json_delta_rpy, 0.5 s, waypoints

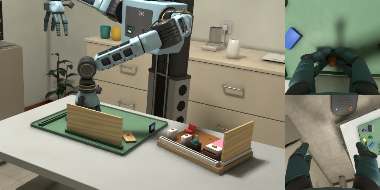R 432 -197 294, 0 0 -100, 0 100 0, 112, tips 19 -66 131, 19 66 131, -19 66 131, -19 -66 131. L 538 262 22, -4 -2 -100, -43 90 0, 8, tips 19 13 130, 19 -11 129, -19 -19 131, -19 18 131. Base. Camera 1240 1401 577, -61 -73 -31, -78 63 6

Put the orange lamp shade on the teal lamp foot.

{"right": {"position": {"x": -0.4, "y": 0.1, "z": 0.2}}, "left": {"position": {"x": -1.8, "y": 2.1, "z": 81.4}, "rotation": {"roll": 0.0, "pitch": 0.1, "yaw": 0.0}, "grip": 0.15, "thumb": {"thumb_x": 0.0, "thumb_y": 3.6, "thumb_z": 1.6}, "index": {"index_x": 0.0, "index_y": -6.0, "index_z": 2.1}, "middle": {"middle_x": 0.0, "middle_y": 5.6, "middle_z": 0.0}, "ring": {"ring_x": 0.0, "ring_y": -3.0, "ring_z": 0.6}}}
